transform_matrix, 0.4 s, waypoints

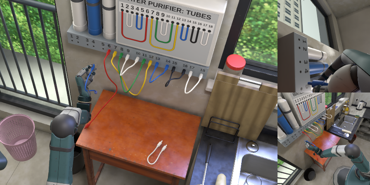R 670 170 384, 93 -21 32, -13 61 78, 2, tips 16 34 124, 16 57 126, 7 45 63. Base. Camera -333 -455 1649, 59 22 -78, 40 -91 4
matrix: 0.354 -0.132 0.926 0.670 0.765 0.610 -0.206 0.170 -0.538 0.781 0.317 0.384; gripper: 0.002; thumb: 0.016 0.034 0.124; index: 0.016 0.057 0.126; middle: 0.007 0.045 0.063
base: 0.000 0.000 0.000

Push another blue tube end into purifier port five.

matrix: 0.521 -0.122 0.845 0.718 0.658 0.688 -0.306 0.162 -0.544 0.715 0.438 0.423; gripper: 0.000; thumb: 0.018 0.058 0.115; index: 0.020 0.034 0.115; middle: 0.006 0.045 0.063
